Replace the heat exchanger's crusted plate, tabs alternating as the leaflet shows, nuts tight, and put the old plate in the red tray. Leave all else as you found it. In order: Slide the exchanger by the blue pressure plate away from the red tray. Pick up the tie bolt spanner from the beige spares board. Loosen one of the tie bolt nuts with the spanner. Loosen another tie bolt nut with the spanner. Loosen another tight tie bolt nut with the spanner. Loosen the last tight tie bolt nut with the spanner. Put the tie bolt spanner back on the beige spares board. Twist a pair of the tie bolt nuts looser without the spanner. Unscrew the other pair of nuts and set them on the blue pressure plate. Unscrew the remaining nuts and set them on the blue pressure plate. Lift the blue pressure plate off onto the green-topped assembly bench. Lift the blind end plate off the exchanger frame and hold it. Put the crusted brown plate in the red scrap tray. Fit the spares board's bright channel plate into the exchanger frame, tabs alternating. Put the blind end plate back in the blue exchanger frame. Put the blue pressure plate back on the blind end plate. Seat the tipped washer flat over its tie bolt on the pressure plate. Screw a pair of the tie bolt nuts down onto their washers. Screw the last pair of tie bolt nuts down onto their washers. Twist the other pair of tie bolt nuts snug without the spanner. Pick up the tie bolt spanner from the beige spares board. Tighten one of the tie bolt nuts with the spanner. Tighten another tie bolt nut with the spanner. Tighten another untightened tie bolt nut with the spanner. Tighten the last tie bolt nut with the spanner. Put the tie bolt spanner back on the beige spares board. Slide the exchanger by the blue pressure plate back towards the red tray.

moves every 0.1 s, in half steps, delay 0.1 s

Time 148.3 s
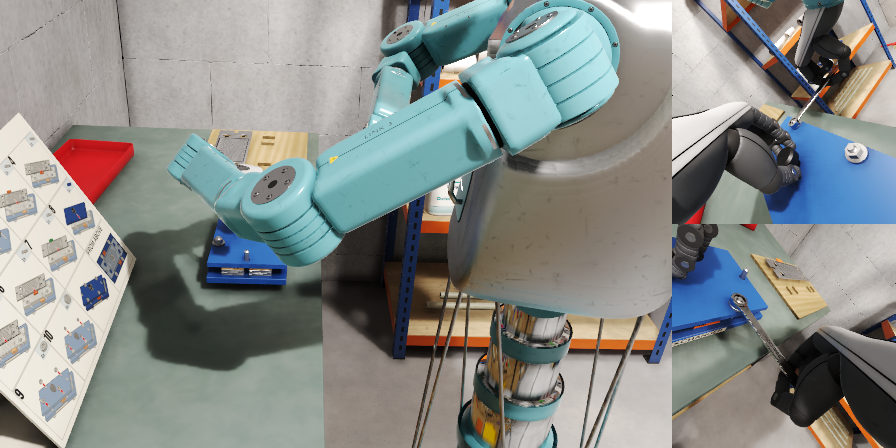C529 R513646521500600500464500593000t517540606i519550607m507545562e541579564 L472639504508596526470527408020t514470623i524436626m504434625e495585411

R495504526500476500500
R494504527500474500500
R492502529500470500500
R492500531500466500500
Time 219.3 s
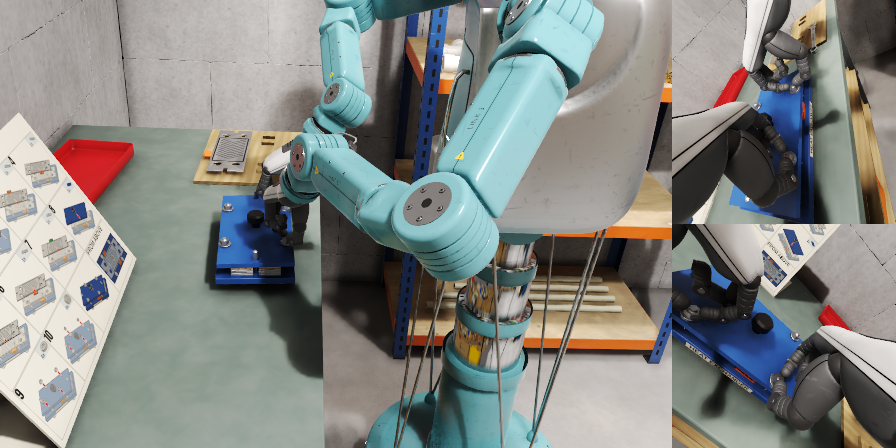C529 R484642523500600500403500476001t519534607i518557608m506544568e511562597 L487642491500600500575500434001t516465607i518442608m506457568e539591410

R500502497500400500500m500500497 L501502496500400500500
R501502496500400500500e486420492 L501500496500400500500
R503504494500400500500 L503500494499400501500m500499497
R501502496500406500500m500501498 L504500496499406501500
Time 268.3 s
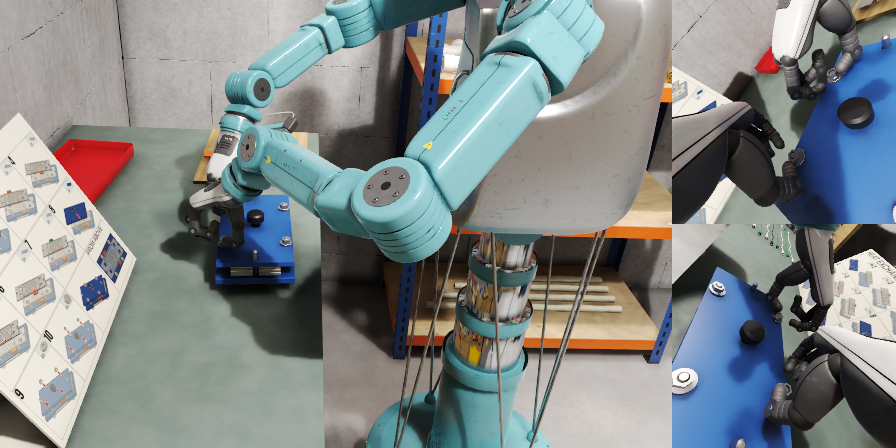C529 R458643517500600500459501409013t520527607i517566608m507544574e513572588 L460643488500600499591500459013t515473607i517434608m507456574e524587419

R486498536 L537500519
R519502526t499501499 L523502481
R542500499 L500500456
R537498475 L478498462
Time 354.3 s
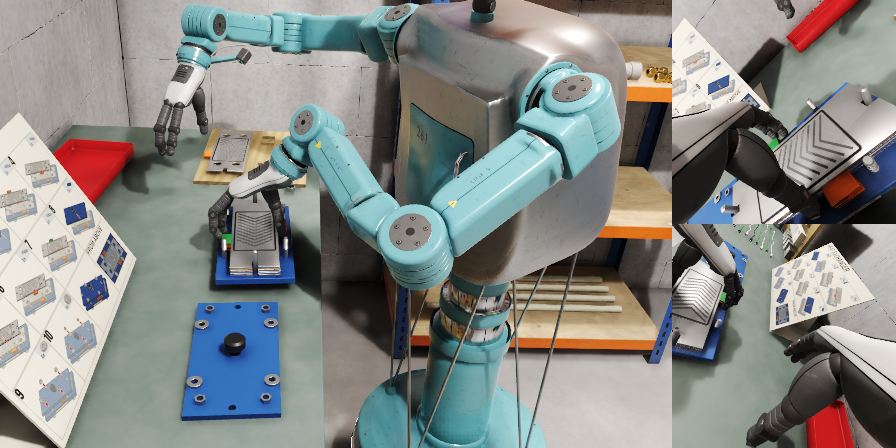C529 R436622548500600500460500408096t515488623i521606624m504606625e481589630 L471644503498600500599502511090t515508624i523408625m506398625e535615445

Li500505500
Li500505500
Li500505500
Li500505500
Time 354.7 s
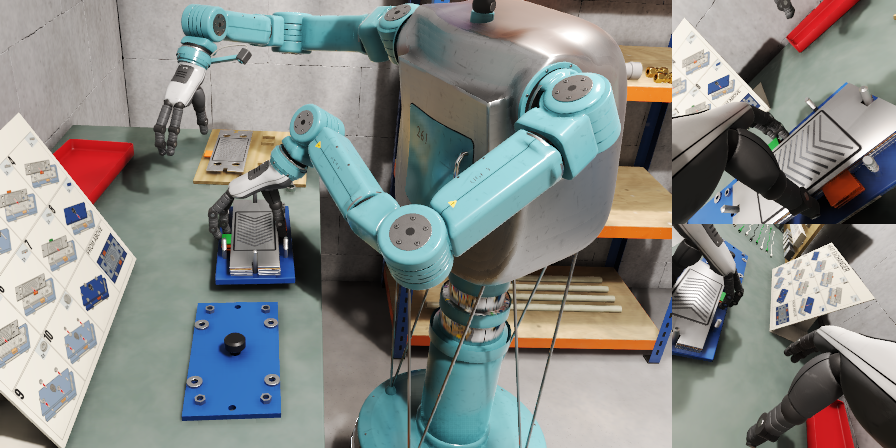C529 R436622548500600500460500408096t515488623i521606624m504606625e481589630 L471644503498600500599502511087t515508624i523414625m506398625e535615445

Li500505500
Lt500496501i500501500m500502500
Lt500489502i500503500m500505501
Lt500483503i500505500m500508501
Lt500481503i500507500m500509501
Li500508499
Lt500483502i499508500m500509500
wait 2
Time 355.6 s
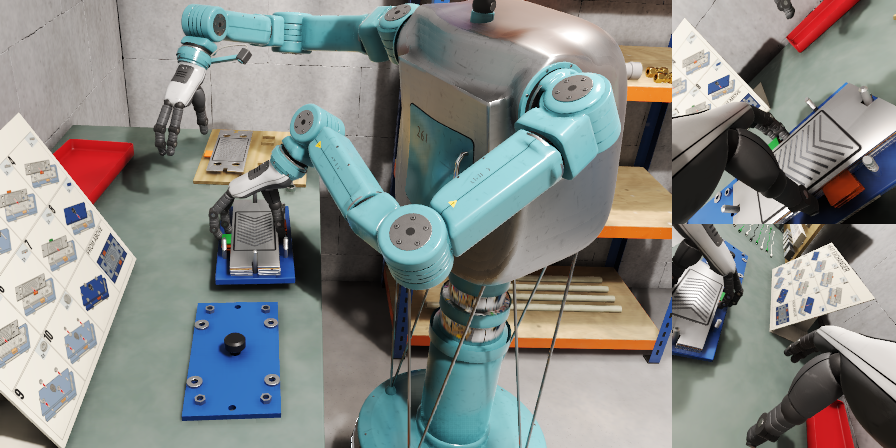C529 R436622548500600500460500408096t515488623i521606624m504606625e481589630 L471644503498600500599502511083t515506625i523416626m506400625e535615445

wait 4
L500496500
L500492500
L499486501
L499480501
L500474500
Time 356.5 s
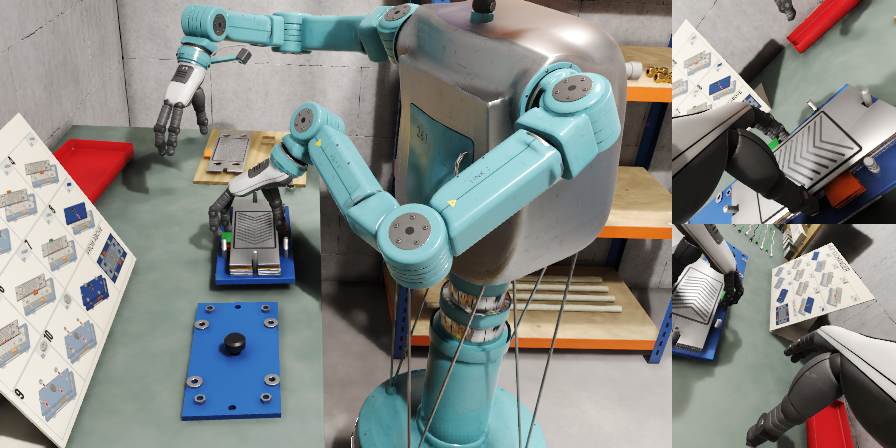C529 R436622548500600500460500408096t515488623i521606624m504606625e481589630 L471643503498600500599502511083t515506625i523416626m506400625e534614445

L500470500
L500464500e486478500
L500458500
L500452500
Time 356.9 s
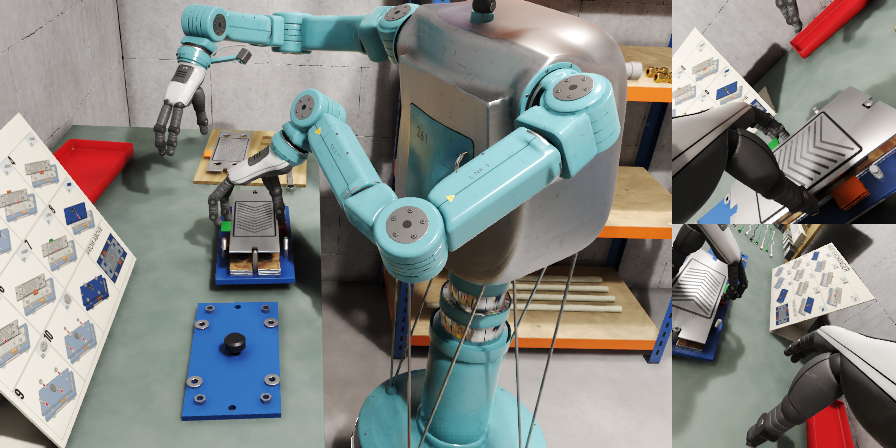C529 R436622548500600500460500408096t515488623i521606624m504606625e481589630 L471636503497600500599503511083t515506625i523416626m506399625e532610445

L501452501e483466498
L501466501e487470496
L500486500
hold
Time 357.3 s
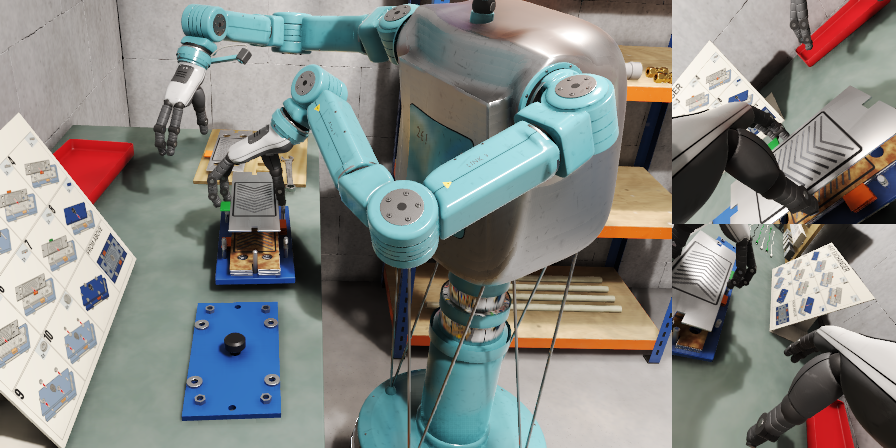C529 R436622548500600500460500408096t515488623i521606624m504606625e481589630 L471628503498600500599502511083t515506625i523415626m506399625e529605445

hold
hold
hold
hold
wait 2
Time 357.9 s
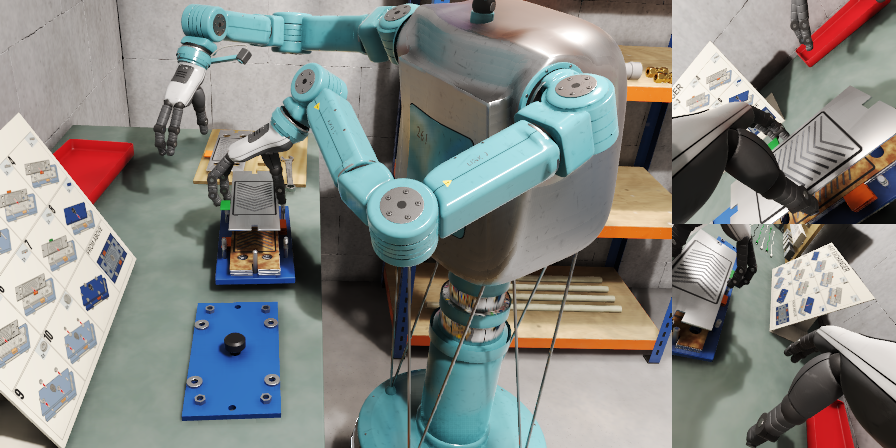C529 R436622548500600500460500408096t515488623i521606624m504606625e481589630 L471628503498600500599502511083t515506625i523415626m506399625e529606445

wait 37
L504494479500508500500
L506488459500518500500
L508488442500526500500
R504498496500502500500 L508490439500528500500
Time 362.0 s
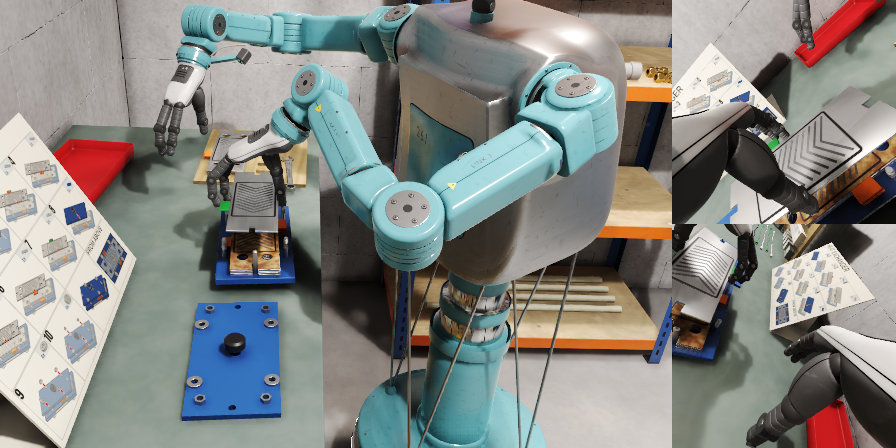C529 R436622548500600500460500408096t515488623i521606624m504606625e481589630 L472627498497600500600503503083t515506625i523415626m506399625e533605437

R516496483500510500500 L509494435499530499500
R530492468500520500500 L509494432500530500500
R541492456500526500500 L510496428500532500500
R548496452499530501500 L512496426500532500500
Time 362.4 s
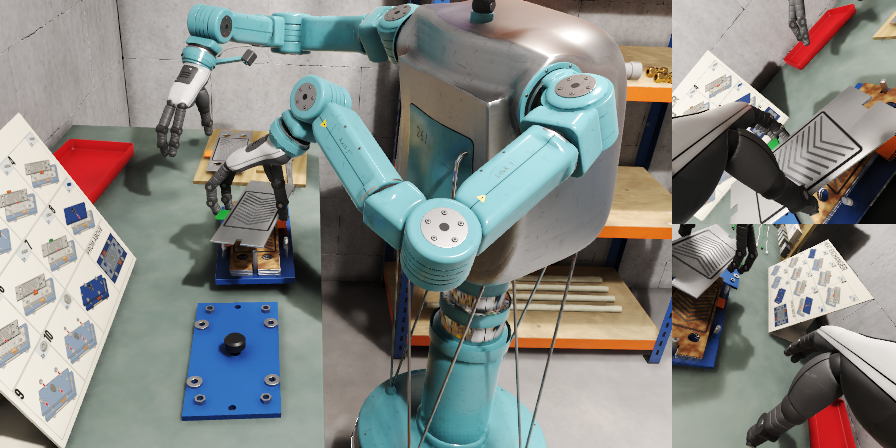C529 R440621544500600500452500412096t515488623i521606624m504606625e479590628 L474626484497600500598503481083t515506625i523415626m506399625e544604425

R552500447499532501500 L510498425500532500500
R554502446500532500500e473510456 L512498423500534500500
R555502442500534500500e467512442 L512500423500534500500
R556504440500536500500e465514426 L510500425499534499500
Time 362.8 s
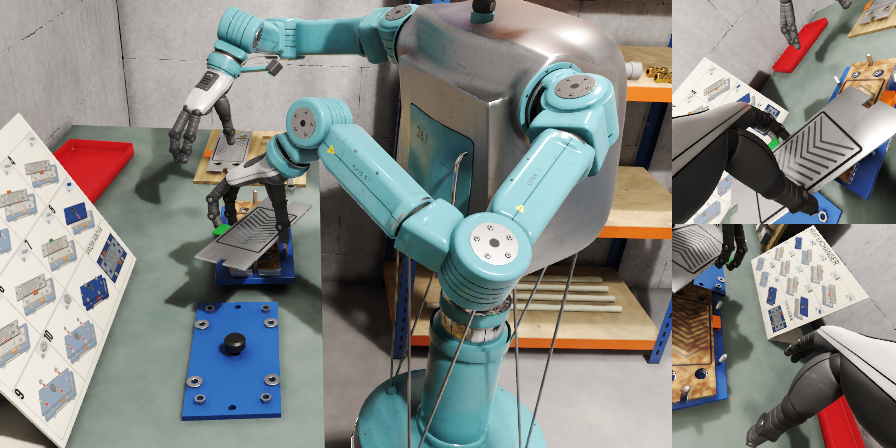C529 R451621533499600500433499425096t515488623i521606624m504606625e474592620 L477625468497600501591503458083t515506625i523415626m506399625e554602415

R556508440500536500500 L508500428499532499500
R555510442500536500500 L509500429500532500500
R553514443500536500500 L509502432500530500500
R554516446500534500500 L511504436500528500500
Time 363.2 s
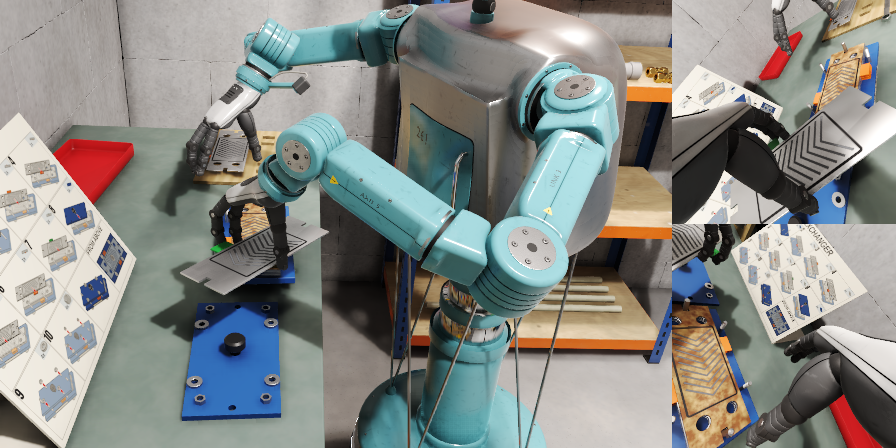C529 R462622521499600500416499445096t515488623i521606624m504606625e468597601 L479625453498600501579502439083t515506625i523415626m506399625e560600411

R551522449500532500500e489506404 L508506442500526500500
R547526453499530501500e490490414 L508508450499524499500
R537532461499528501500e493484425 L503504470497514500500
R529534469500524500500e500490439
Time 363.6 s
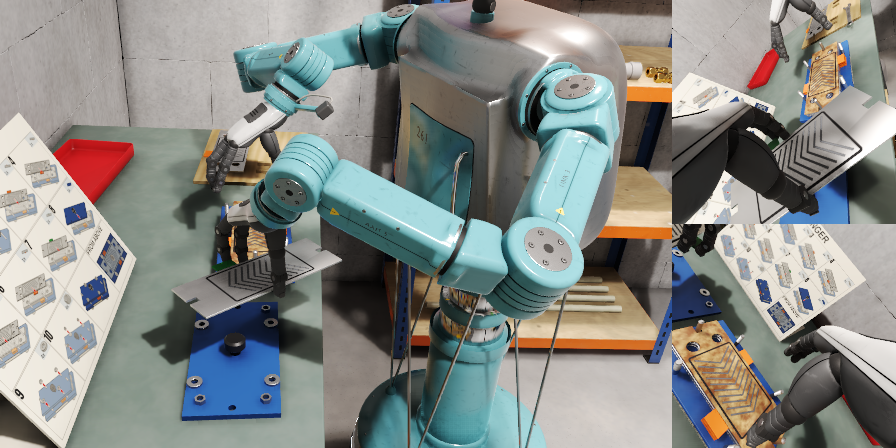C529 R472627510498600499406498465096t515488623i521606624m504606625e466596582 L480627442499600502567502426083t515506625i523415626m506399625e562600410

R516524483500516500500e502496463
L501500501500500500500
Lt501484502
hold
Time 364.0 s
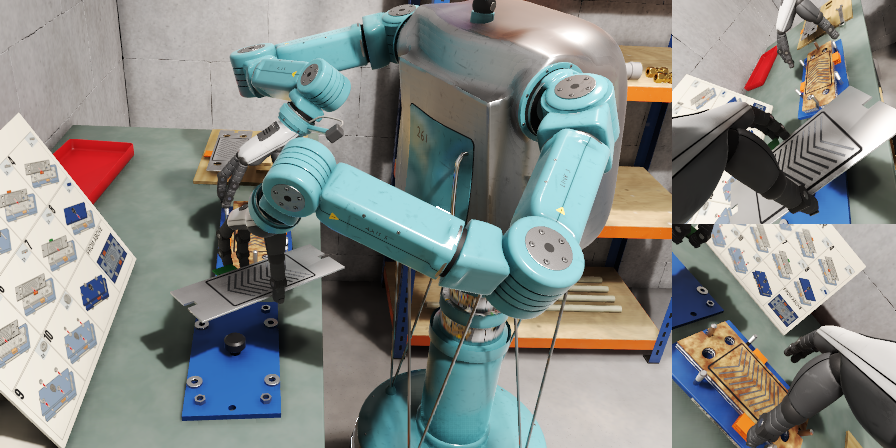C529 R475631507498600500403498475096t515488623i521606624m504606625e467596578 L480627442498600501566502425083t515506625i523415626m506399625e562600410

hold
hold
hold
R499502499
hold
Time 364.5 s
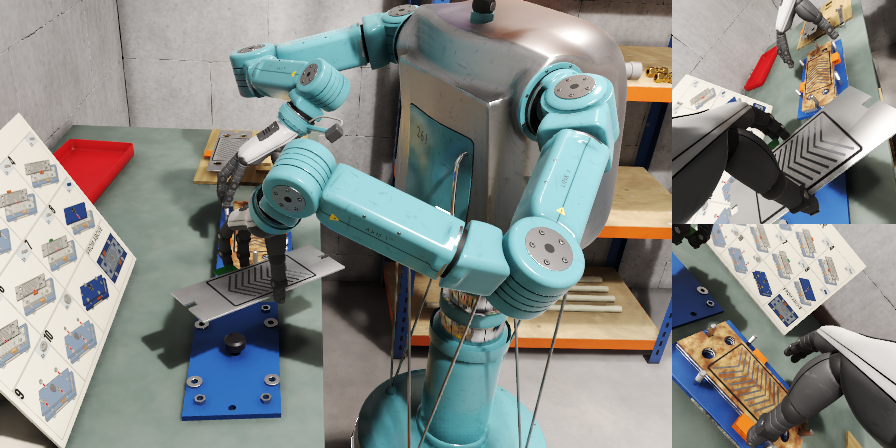C529 R475631507498600500403498474096t515488623i521606624m504606625e467596578 L480627442498600501566502425083t516506625i523415626m506400625e562600410

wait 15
Lt499484502i500508500
hold
hold
hold
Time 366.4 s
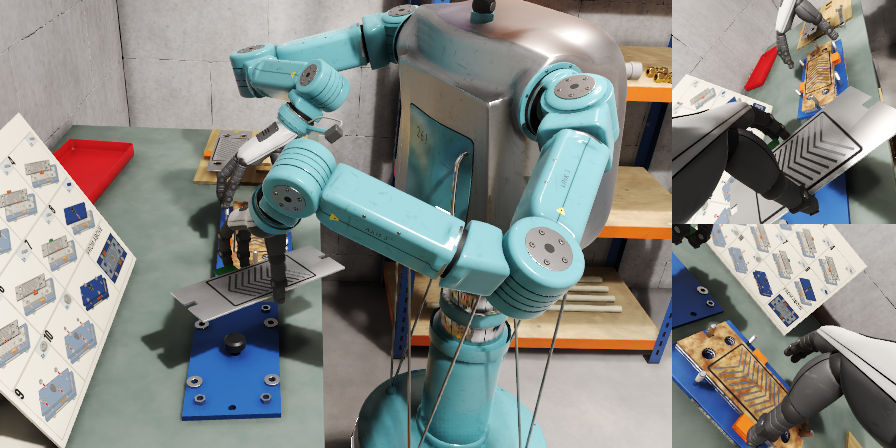C529 R475631507498600500403498474096t515488623i521606624m504606625e467596578 L480627442498600501566502425083t515506625i524416626m506399625e562600410

hold
hold
hold
hold
hold
hold
hold
hold
hold
hold
hold
hold
hold
hold
hold
Lt501484502
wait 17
R500530500e499496504
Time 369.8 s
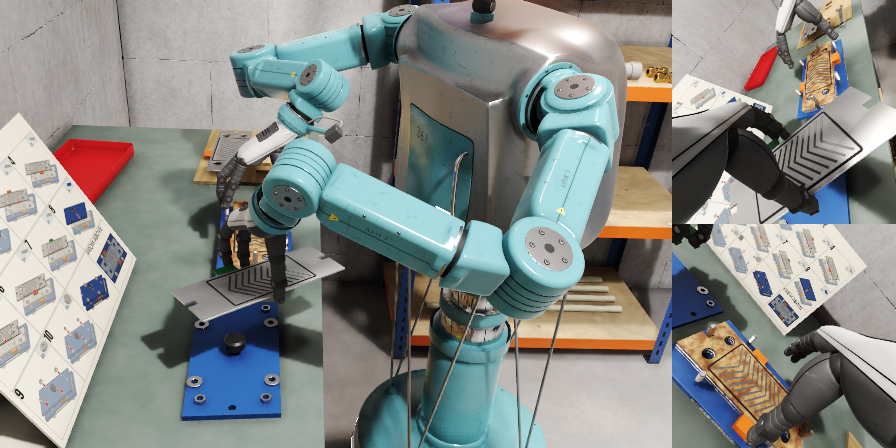C529 R475631507498600500403498474096t515488623i521606624m504606625e467596578 L480627442498600501566502425083t516506624i524416626m506400625e562600410

R500558500e500502508
R500560500e502510507
R500546500e503518506
R500532500
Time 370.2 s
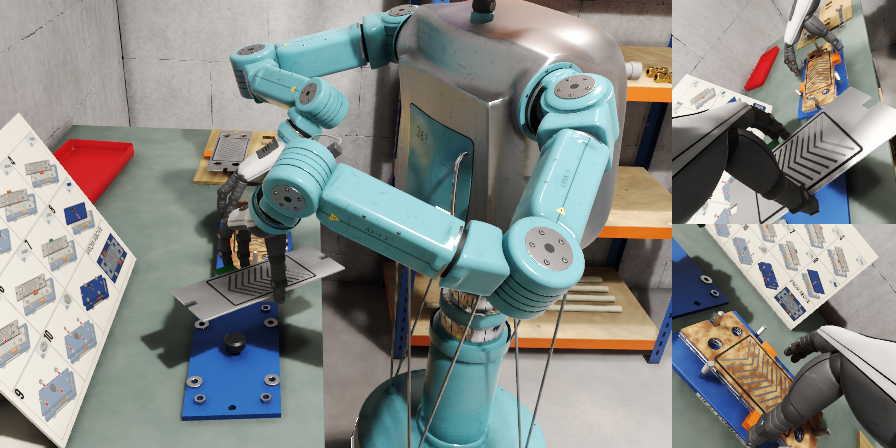C529 R475641507498600500403498474096t515488623i521606624m504606625e467598579 L480627442498600501566502425083t516506624i524416626m506400625e562600410

R500522500
R500512500
hold
hold
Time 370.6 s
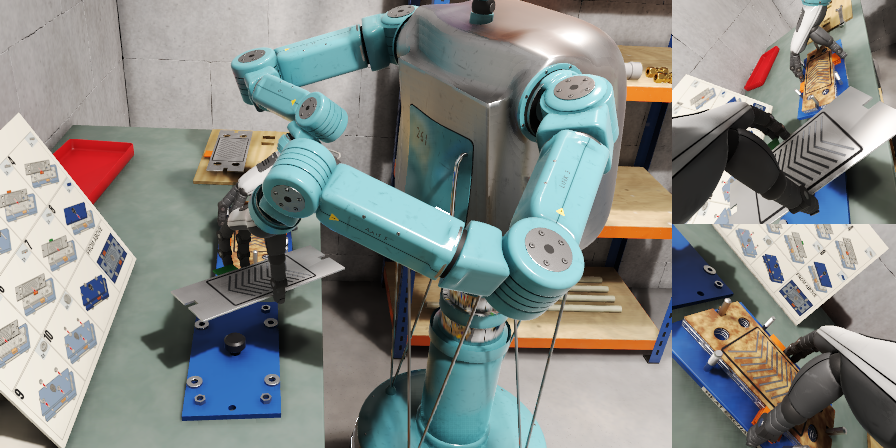C529 R475645507498600500403498474096t515488623i521606624m504606625e467599579 L480627442498600501566502425083t516506624i524416626m506400625e562600410

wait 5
Rt500509502i500491502m500496500
Rt500510501i500491501m500495500
Ri500493501
Rt500501501i500499501m500495500
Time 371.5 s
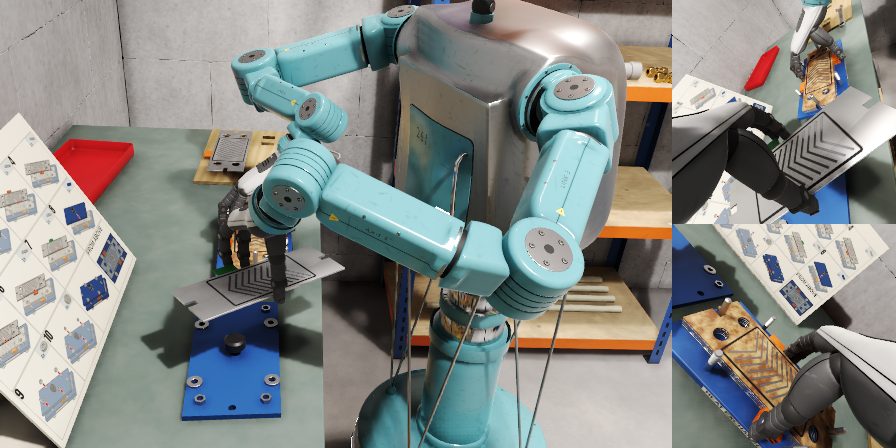C529 R475645507498600500403498474094t515492623i521602624m504602625e467599579 L480627442498600501566502425083t516506624i524416626m506400625e562600410

Rm500495500
R500498500
Rt500508501i500495501m500501500
Rt500515502i500492501m500499500
